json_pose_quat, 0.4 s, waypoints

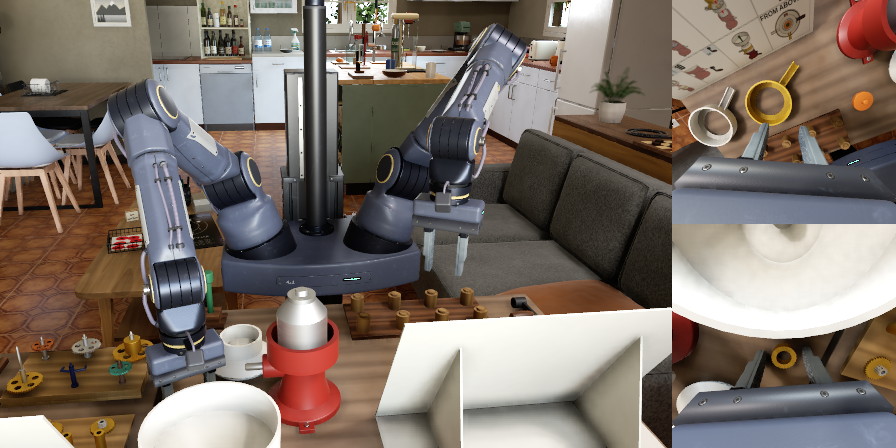R 528 -257 15, 0 0 -100, 39 -92 0, 52. L 441 178 202, 0 0 -100, -50 -86 0, 42. Base. Camera 1280 -121 614, -93 12 -36, 13 99 0
{"right": {"position": [0.528, -0.257, 0.015], "rotation": [0.001, -0.980, -0.201, 0.000], "gripper": 0.052}, "left": {"position": [0.441, 0.178, 0.202], "rotation": [0.000, -0.965, 0.261, 0.001], "gripper": 0.042}, "base": [0.000, 0.000, 0.000]}

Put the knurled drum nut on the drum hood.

{"right": {"position": [0.528, -0.258, 0.015], "rotation": [0.001, -0.980, -0.201, 0.001], "gripper": 0.004}}
